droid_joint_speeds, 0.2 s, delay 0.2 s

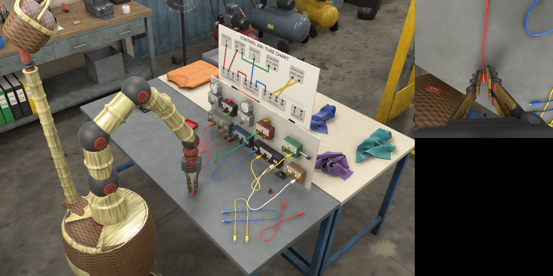R joints 15 1 46 105 -9 32 140, 423 -125 21, -9 -6 -99, 55 -84 1, 12. Torso joints 169. Base. Camera -584 -1046 1394, 61 50 -61, 62 -78 -2

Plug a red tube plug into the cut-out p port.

[-0.05, -0.23, -0.23, 0.07, 0.05, 0.38, -0.24, 1.00, 0.000, 0.000, 0.000, 0.00]
